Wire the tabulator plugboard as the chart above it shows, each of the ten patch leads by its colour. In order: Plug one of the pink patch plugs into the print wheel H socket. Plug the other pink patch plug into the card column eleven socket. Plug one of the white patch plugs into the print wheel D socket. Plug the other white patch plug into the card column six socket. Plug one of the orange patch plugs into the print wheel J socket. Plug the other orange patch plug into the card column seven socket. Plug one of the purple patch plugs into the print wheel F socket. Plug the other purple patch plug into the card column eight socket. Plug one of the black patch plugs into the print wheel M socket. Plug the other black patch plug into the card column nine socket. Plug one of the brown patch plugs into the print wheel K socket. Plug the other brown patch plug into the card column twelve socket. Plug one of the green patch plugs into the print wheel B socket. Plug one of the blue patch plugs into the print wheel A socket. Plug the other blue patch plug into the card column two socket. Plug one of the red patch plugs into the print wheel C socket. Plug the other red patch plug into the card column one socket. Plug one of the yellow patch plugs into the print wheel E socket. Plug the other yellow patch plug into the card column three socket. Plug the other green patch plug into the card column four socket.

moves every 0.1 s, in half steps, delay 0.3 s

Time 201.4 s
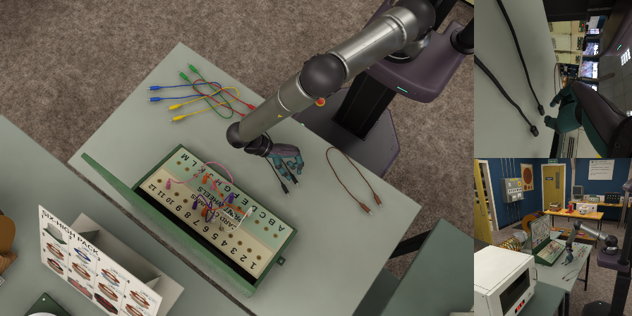C571 R543833352537565433587500549010t515529624i515565625m507543574r490540566l479539560e548724378

R500510502
R500520502498500500500
R500524502
R500518500
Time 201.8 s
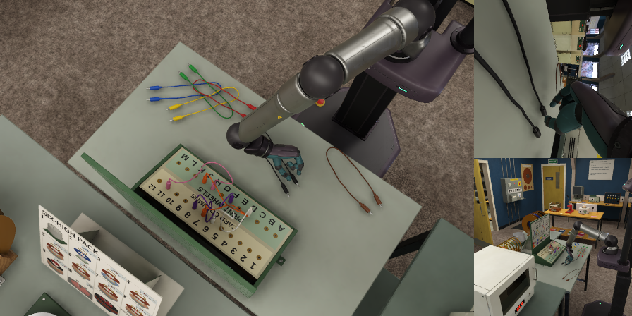C571 R543834352538564433587500549010t515529624i515565625m507543574r490540566l479539560e548724378

R500510500
hold
R502502502
R502500502t500505500i500496500
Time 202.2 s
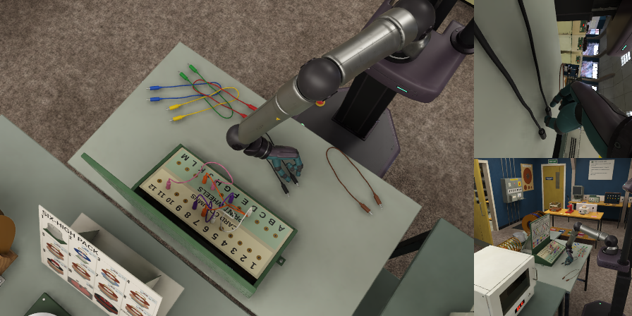C571 R543837352538564433587500549010t515529624i515565625m507543574r490540566l479539560e547727378

hold
Rt500505500i500496500
Rt500504500i500496500
Rt500504500i500496500
